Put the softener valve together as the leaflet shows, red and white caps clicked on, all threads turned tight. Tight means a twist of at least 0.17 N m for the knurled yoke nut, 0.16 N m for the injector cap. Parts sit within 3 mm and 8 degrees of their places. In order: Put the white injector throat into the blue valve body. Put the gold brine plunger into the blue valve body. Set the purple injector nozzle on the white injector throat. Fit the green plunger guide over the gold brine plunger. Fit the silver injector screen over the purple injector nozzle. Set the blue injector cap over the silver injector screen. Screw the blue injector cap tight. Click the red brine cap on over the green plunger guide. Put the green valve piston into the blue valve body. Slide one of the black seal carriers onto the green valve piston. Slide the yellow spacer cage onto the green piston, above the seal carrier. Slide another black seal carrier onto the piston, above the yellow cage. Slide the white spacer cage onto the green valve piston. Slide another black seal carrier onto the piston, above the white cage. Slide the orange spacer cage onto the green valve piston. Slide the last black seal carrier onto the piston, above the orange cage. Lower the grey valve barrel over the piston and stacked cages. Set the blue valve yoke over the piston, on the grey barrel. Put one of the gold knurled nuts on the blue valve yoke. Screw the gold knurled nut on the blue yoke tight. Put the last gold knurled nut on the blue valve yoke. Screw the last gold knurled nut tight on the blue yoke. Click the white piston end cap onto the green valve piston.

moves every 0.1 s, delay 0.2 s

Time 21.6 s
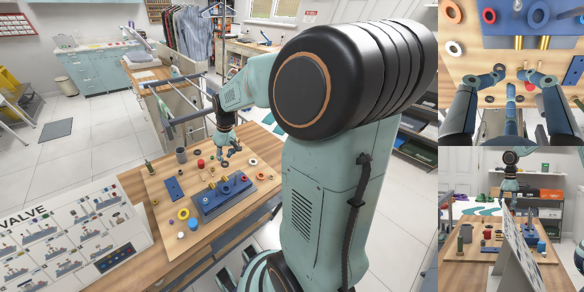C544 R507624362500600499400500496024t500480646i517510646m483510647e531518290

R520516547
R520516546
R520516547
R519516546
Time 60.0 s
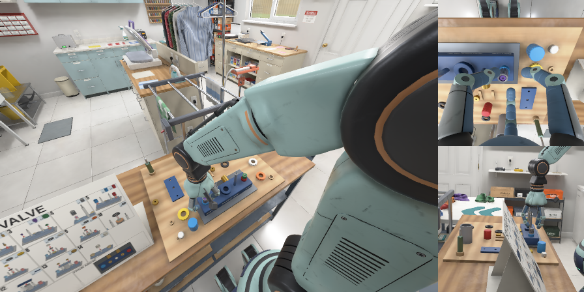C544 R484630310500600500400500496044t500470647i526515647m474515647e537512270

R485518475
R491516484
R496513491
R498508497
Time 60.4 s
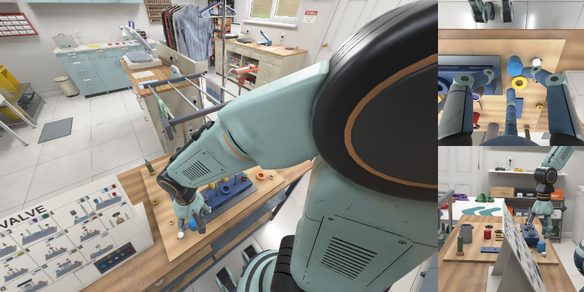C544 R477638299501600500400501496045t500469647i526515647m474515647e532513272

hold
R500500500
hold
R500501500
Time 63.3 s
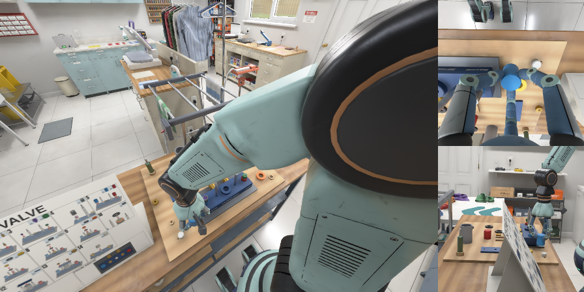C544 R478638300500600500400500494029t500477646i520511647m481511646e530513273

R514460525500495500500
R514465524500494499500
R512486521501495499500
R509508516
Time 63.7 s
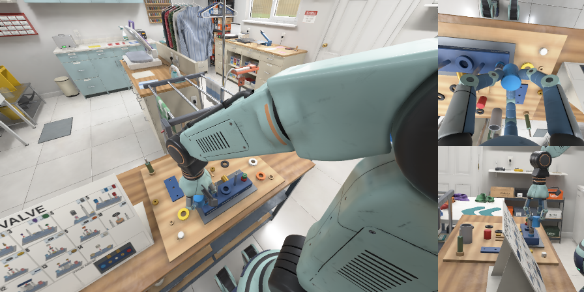C544 R484620310499600500401499486029t500478646i520511647m480511646e541511266

R504518509500499500500
R501517503
R500510500
hold
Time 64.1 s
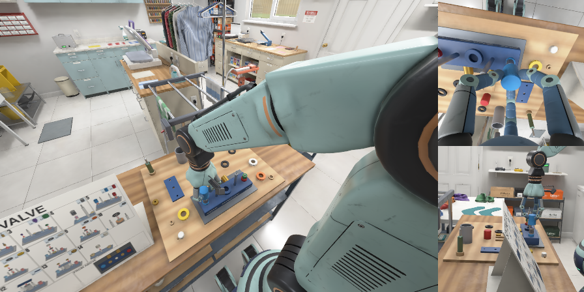C544 R487623316499600500402499482029t500478646i520511647m480511646e540511266

hold
hold
R500501500
R501503500
R501505500
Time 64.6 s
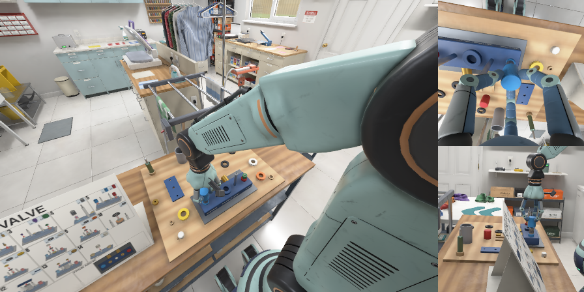C544 R487625316499600500402499482029t500478646i520511647m480511646e539511267

R500506500
R500506500
R500506500
R500505500
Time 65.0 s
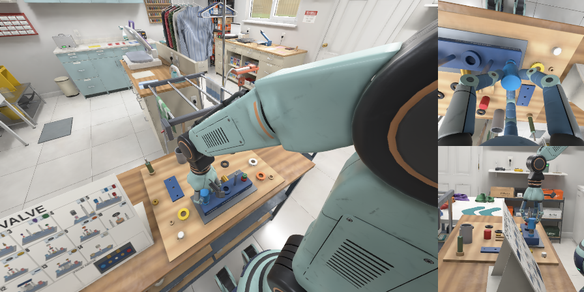C544 R487626316499600500402499482029t500478646i520511647m480511646e538511268

R500505500
R500506500
R500506500
R500505500
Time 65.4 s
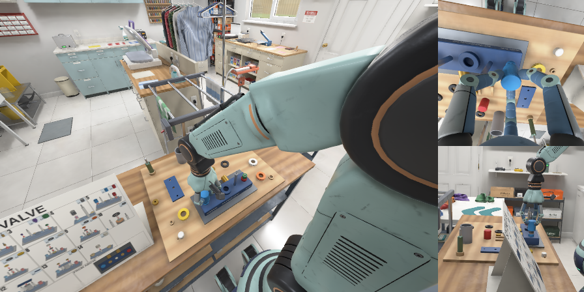C544 R487629316499600500402499482029t500478646i520511647m480511646e537512269

R500505500
R500506500
R500506500
R500506500
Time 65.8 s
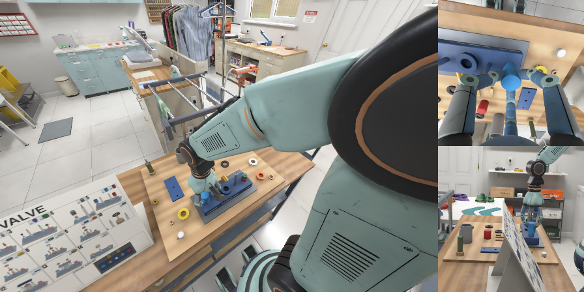C544 R487631316499600500402499482029t500478646i520511647m480511646e536512271

R500506500
R500505500
R500504500i482488489m519491490
R500502500
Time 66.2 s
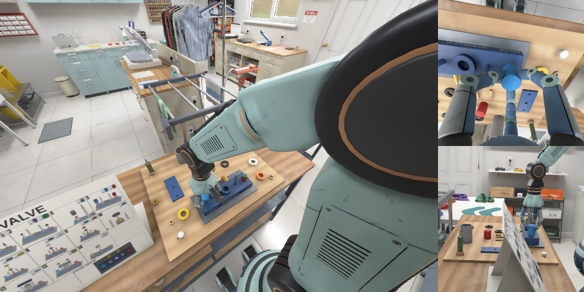C544 R487634316499600500402499482029t500478646i520511647m480511646e534512272

R500500500
hold
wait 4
R500500500500518500500t500510496i487492494m513493494
R500500500500537500500t500503499i496498499m504498499
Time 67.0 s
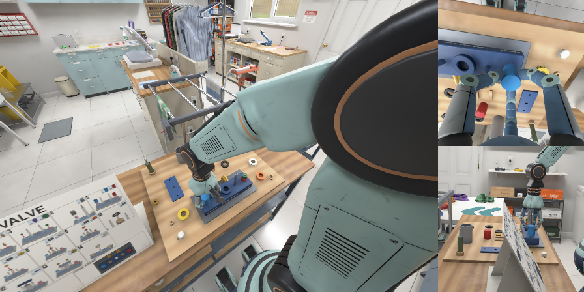C544 R487635316499600500402499482029t500478646i520511646m480511646e534513272

R500500500500544500500t500501500i499500500m500499500
R500500500500544500500t500501500
R500500500500545500500
R500501500500545500500t500500499i499500499m500499499
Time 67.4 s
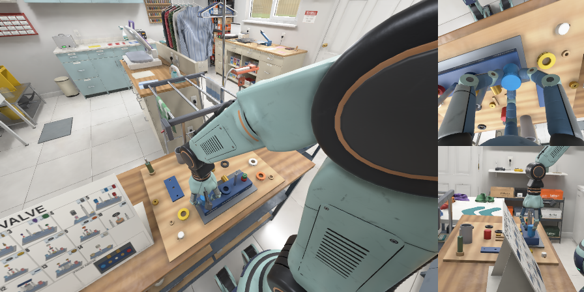C544 R487635316499600500406499533032t500476647i522511647m480513647e534513272

R500501500500545500500t500496499i502502499m496501499
R500500500500539500500t500496499i503503499
R500500499500507500500t500496500m496501500
R500500499500474500500t500499500
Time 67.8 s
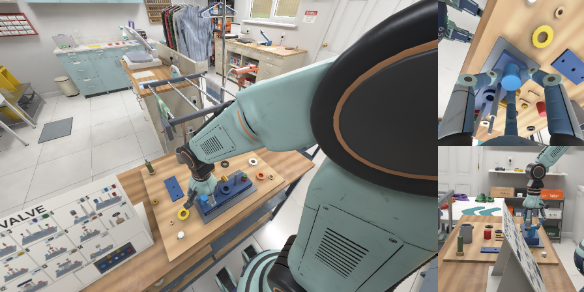C544 R487635316500600500440500580034t500475646i522511646m479513646e534513273

R500500500500459500500i500501501m499501501
R500500500500455500500t500500501
R500500500500455500500
R500500500500455500500t500504501i496497500m505497500
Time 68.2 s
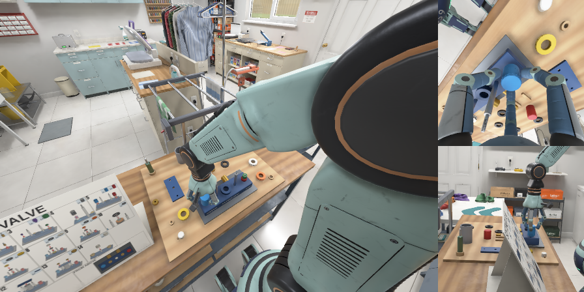C544 R487635316500600500420500560041t500472646i525514646m475514647e534513272

R500500500500455500500t500502499i498498499m502499499
R500500500500462500500t500506498i493496497m507496497
R500500500500493500500t500503499i497499499m503498499
R500500500500526500500t500506499i493496498m508496498
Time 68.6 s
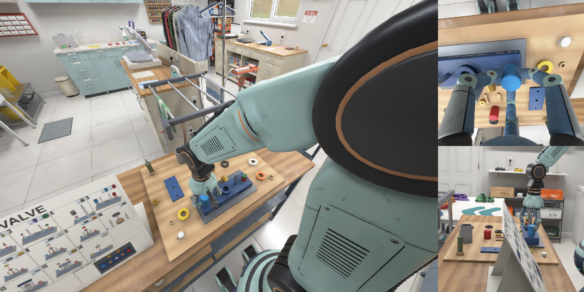C544 R487635316499600500400499497035t500474646i522512646m477513646e534513272

R500500500500542500500t500509497i489494496m512493495
R500500500500545500500
R500500500500544500500t500509496i487494494m512492494
R500500500500545500500t500507497i490495496m510493496
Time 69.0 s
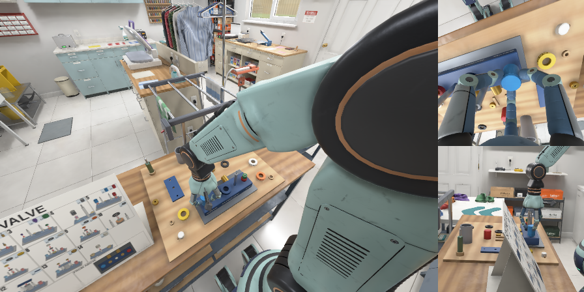C544 R487635316499600500406499533031t500477646i521511646m479513646e534513272

R500500500500545500500t500502499i497498499m503498499
R500500500500538500500t500499500i501501500m499501500
R500500500500507500500t500497500i503502500m497502500
R500500500500474500500
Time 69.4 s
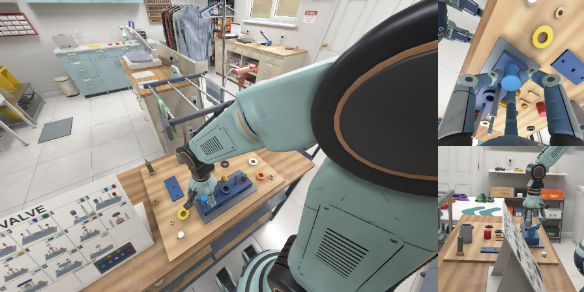C544 R487635316500600500446500584032t500476646i521511646m479513646e534513272

R500500500500459500500i501501500
R500500500500456500500t500498500i501501500m499500500
R500500500500455500500
R500500500500455500500t500503501i497499501m503497501
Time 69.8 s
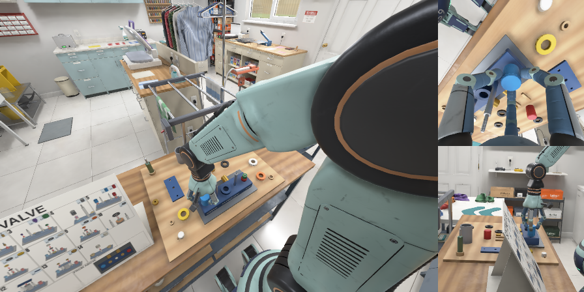C544 R487635316500600500420500560038t500474646i523513646m477515646e534513272

R500500500500456500500t500502499i497499499m503498499
R500500500500461500500t500503500i497499500m503498500
R500500500500492500500t500503500i496498499m504498499
R500500500500526500500t500507498i492495497m509495496
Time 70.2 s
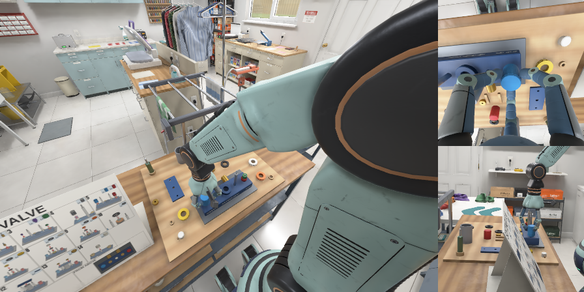C544 R487635316499600500400499498035t500475646i522513646m478513646e534513272

R500500500500542500500t500509497i489494496m512493495
R500500500500544500500t500506497i491496496m509494496
R500500500500545500500t500506497i491496496m509494496
R500500500500545500500t500505498i493496497m507495497
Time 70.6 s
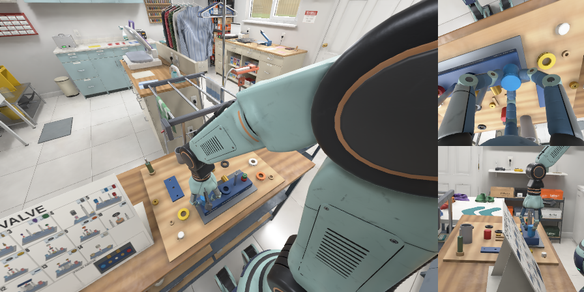C544 R487635316499600500406499533031t500477646i520511646m480512646e534513272

R500500500500544500500t500502500i498499499m502498499
R500500499500538500500t500499500i501501500m499501500
R500500499500508500500t500497500i503502500m497502500
R500500500500474500500m498501500
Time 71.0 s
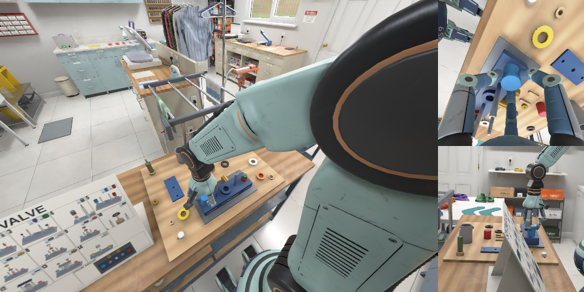C544 R487635316500600500446500584032t500476646i521512646m479513646e534513273

R500500500500458500500
R500500500500455500500t500499500m499500500
R500500500500456500500t500499500m499500500
R500500500500456500500t500504501i497499501m503497501
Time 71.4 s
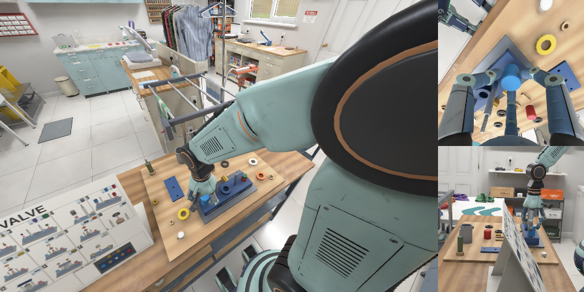C544 R487635316500600500420499559038t500473646i523513646m477514646e534513272

R500500500500455500500t500504501
R500500500500458500500t500501500i499500500m501499500
R500500500500474499500t500503498i495497498m506497497
Rt500507497i491495496m510495495
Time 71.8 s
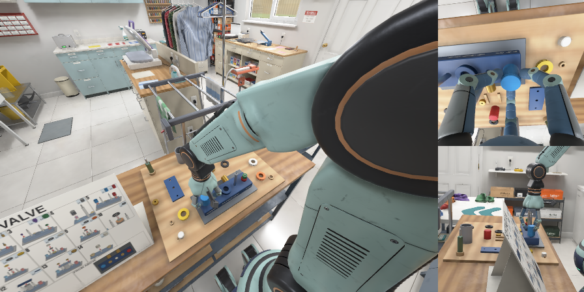C544 R487635316499600500400499505035t500475647i522513647m478512647e534513272

Rt500507497i491495496m510495495
Rt500505498i493496497m508496497
R500500500500503500500m508496497
R500500500500518500500
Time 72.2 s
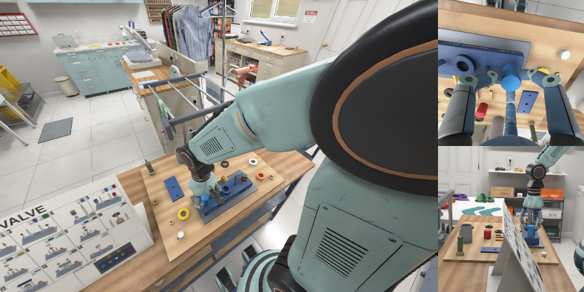C544 R487635316500600500402500482031t500477646i520512646m479511646e534513273

R500500500500535501500
R500500500500544501500
R500499500500545500500
R500499500500545500500t500505498i492497497m508495496
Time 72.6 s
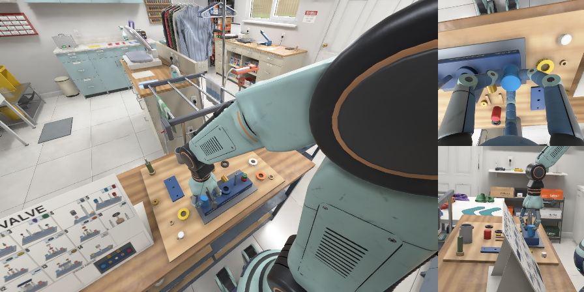C544 R487635316499600500401499517031t500477646i520511646m479512646e534513273

R500500500500545500500i493497497m507496497
R500500500500544500500t500502499i498499499m502499499
R500499500500538500500t500499500i501500500m499501500
R500499500500508500500t500497500i502501500m497501500
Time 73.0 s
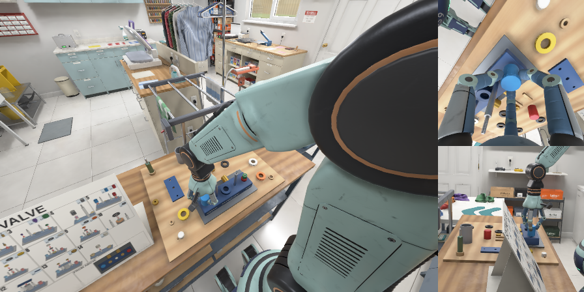C544 R487635316500600500428500569031t500477646i520511646m480512646e534513273

R500500500500474500500
R500500500500458500500
R500500500500456500500
R500500500500456500500
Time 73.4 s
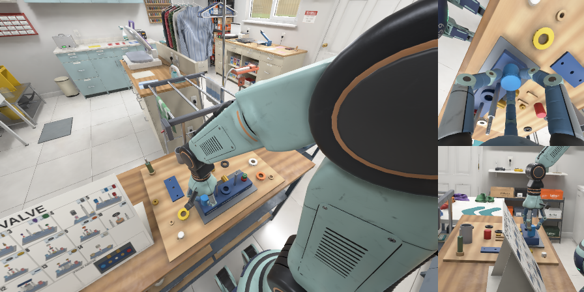C544 R487635316500600500430500572036t500474646i522512646m477513646e534513273

R500500500500455500500t500503501i498499501m503499501
R500500500500455500500t500501500i498499499m503499499
R500500500500462500500t500502501i498500501m503499501
R500500500500492500500t500502499i496498499m504498499
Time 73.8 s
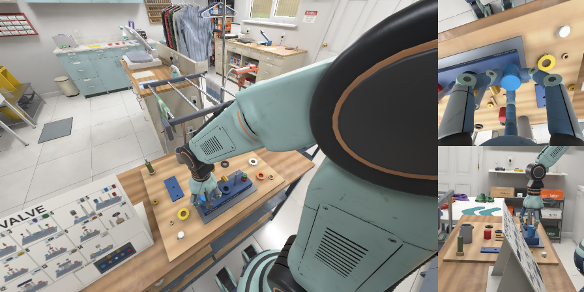C544 R487635316500600500401500513035t500475646i522512646m478513646e534513273

R500500500500526500500t500506498i492495497m508495497
R500500500500542500500t500510496i487493494m512492494
R501500500500544500500
R501500500500545500500
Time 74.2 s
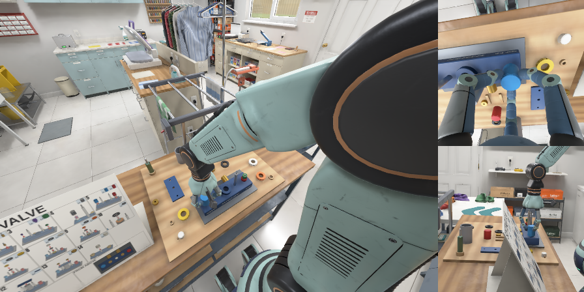C544 R487635316499600500400499509031t500476646i521511646m480513646e534513273

R500500499500545500500t500506498i491496496m508494496
R500500500500545500500t500502499i497498499m503498499
R501500500500539500500t500499500i501500500m499500500
R500500499500507500500t500496500i503501500m497501500
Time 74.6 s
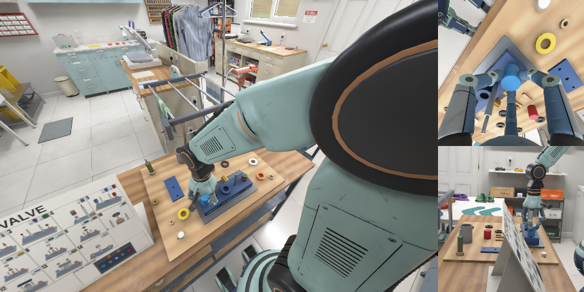C544 R487635316500600500427500569030t500477646i520511646m480512646e534513273

R500500499500474500500t500497500m497501500
R500500500500458500500i501501500
R500500500500455500500
R500500500500456500500
